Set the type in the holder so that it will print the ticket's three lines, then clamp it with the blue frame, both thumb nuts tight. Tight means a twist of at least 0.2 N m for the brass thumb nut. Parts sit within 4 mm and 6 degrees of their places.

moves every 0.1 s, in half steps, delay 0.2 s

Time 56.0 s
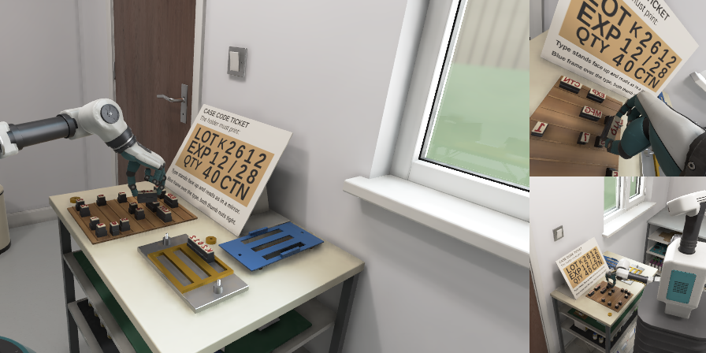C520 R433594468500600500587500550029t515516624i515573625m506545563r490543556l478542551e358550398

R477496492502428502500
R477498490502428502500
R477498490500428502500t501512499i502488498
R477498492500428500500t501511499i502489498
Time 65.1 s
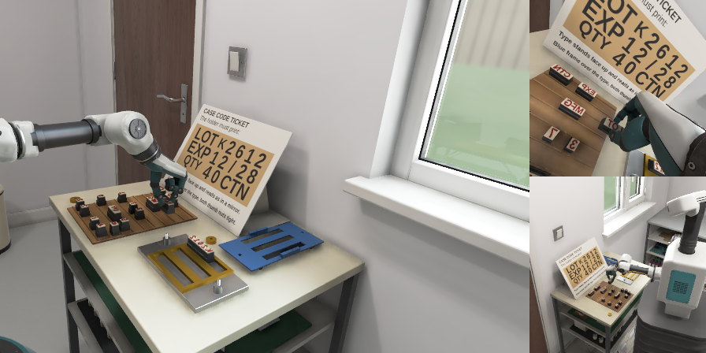C520 R449596463500600500575500566004t515533624i516559625m507544564r490541558l479540552e374543390

R575494405
R575492405t502513496r500501499
R575494405
R573494403
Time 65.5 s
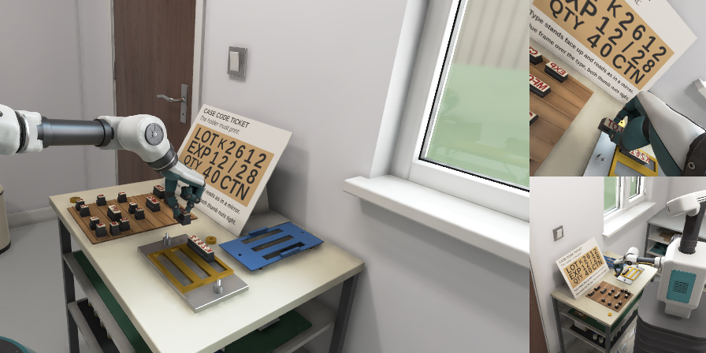C520 R463594444500600500575500566005t515533624i516559625m507545562r490541557l478541551e384531377

R573494405
R570492406
R562502421
R544518442
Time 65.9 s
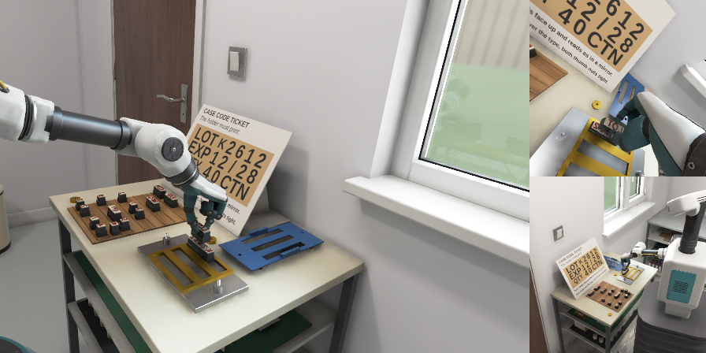C520 R477594426500600500575500566005t515533624i516559625m507545562r490542556l478541551e392520372

R521530469
R504528490498498498500
R496518499
R495508503
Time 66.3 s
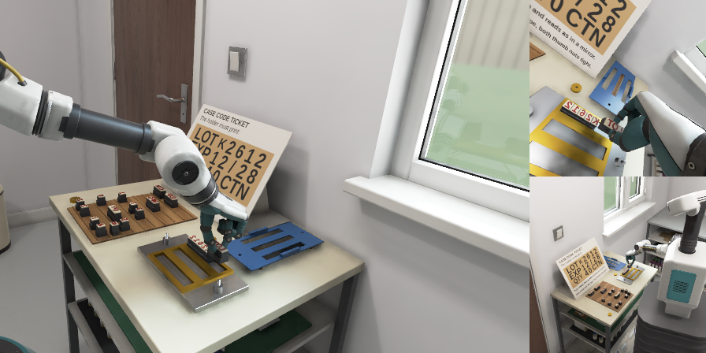C520 R487597413499600500575500566005t515533624i516559625m507545562r490542556l478541551e397519378

hold
R496496501
hold
R496494501
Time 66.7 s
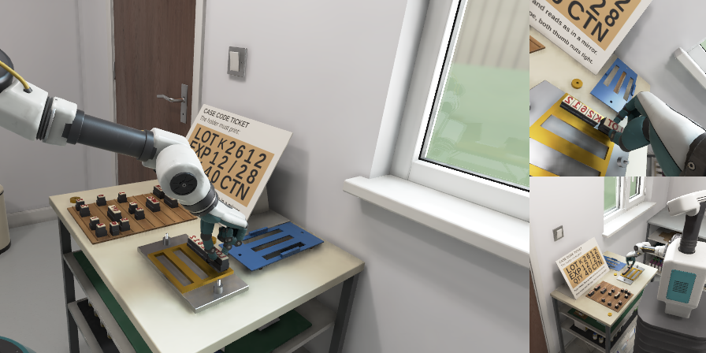C520 R487600413501600500575500566005t515533624i516559625m507545562r490542556l478541551e397521381

R495496505
R492498509500500502500
R492502509
R495504505
R496506501
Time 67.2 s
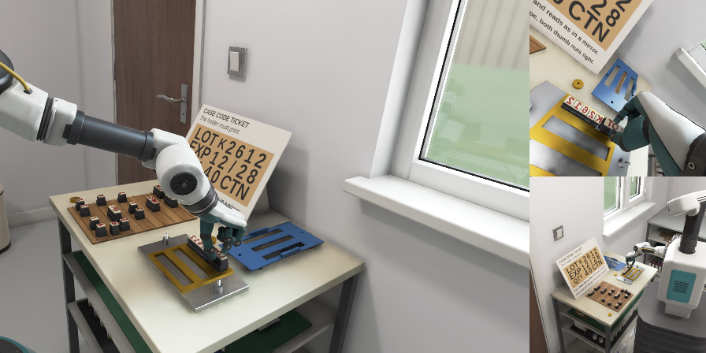C520 R487601414500600500575500566005t515533624i516559625m507545562r490542556l478541551e397521381

R496506501
R496504501
R496502501
R496500501
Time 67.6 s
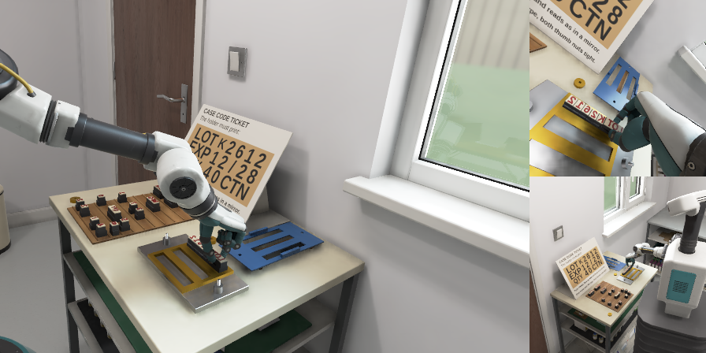C520 R487603414500600500575501566005t515533624i516559625m507545562r490542556l478541551e397522384

hold
hold
Rt501510497i502490497r500501500
R496494501t500503499i500497499
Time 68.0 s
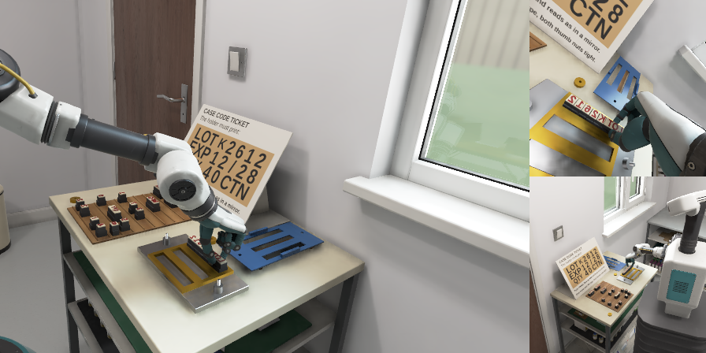C520 R487603414500600500575500566005t515533624i516559625m507545562r490542556l478541551e397522385

R496492501t500499500i500501500r500499500
R496488501t500497500i499503500r500499500
R496476501t500495500i500505500
R492462509t500490500i500511500m500499505r500499502l500500503
R476458537t500493500i500509500m500499504r500499506l500499503
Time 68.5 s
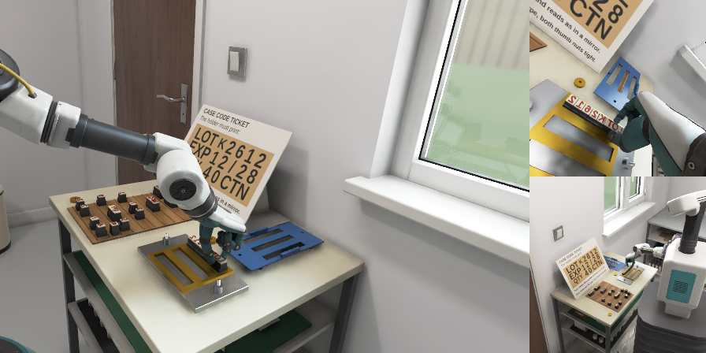C520 R487603414500600500575501566008t515531624i515561625m507545562r490542556l478541551e397522384

R456466568m500499508l501498506
R442480594m500499507
R438492603m500500506r500500502l500500503
R437498609m500500504r500500502l500500502
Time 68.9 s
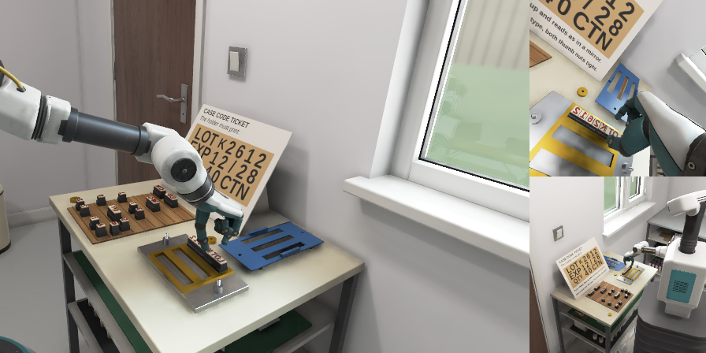C520 R483597420500600499575501566020t515523624i515571625m507544567r490540561l478540555e395521377

R437500609r500500502l500500502
R437498609r500500502
R438500605r500500502
R438498605
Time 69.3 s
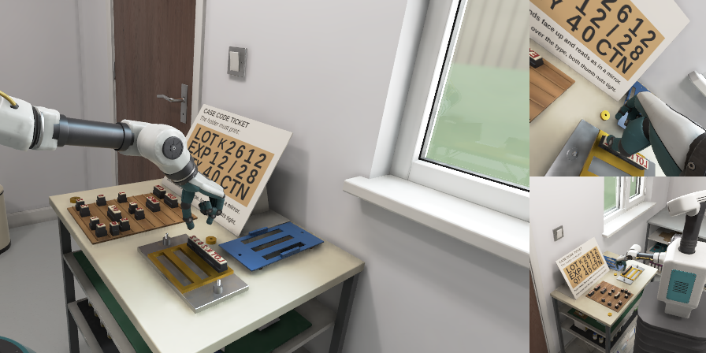C520 R472596440500600499575501566020t515522624i515571625m507543574r490540564l479539558e388530381

R438500605
R438498607
R438498607
R440498604500502500500
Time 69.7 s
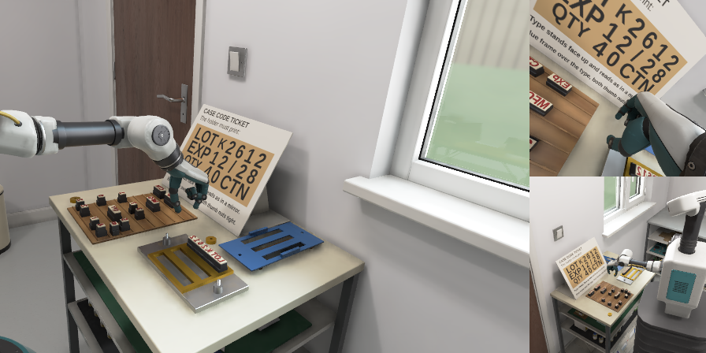C520 R460597460500600500575501566020t515522624i515572625m507543574r490540566l479539559e380540394

R443500598
R449502585
R458502568
R473508542
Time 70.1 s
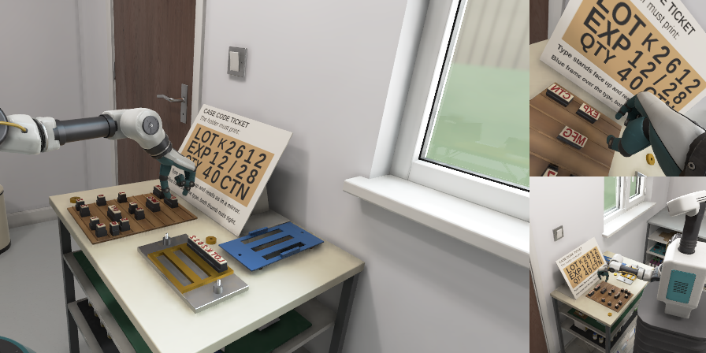C520 R449597480499600499576501565020t515522624i515571625m507543574r490540566l479539559e372546411

R484512524
hold
hold
hold
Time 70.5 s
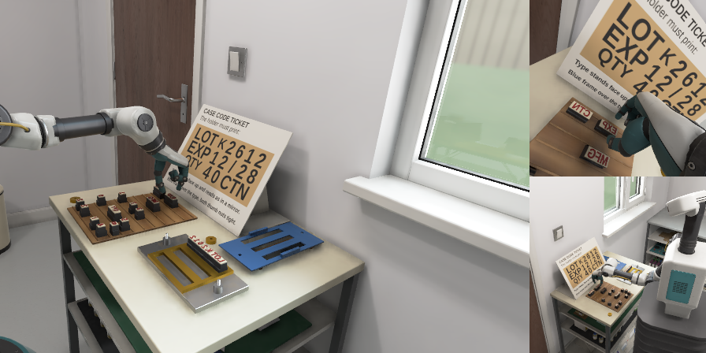C520 R443599490499600499576501565020t515522624i515571625m507543574r490540566l479539559e367547420

hold
R496498501
R498508500t500511500i500489500
R500524498502500498500
R502530498t500511500i500489500
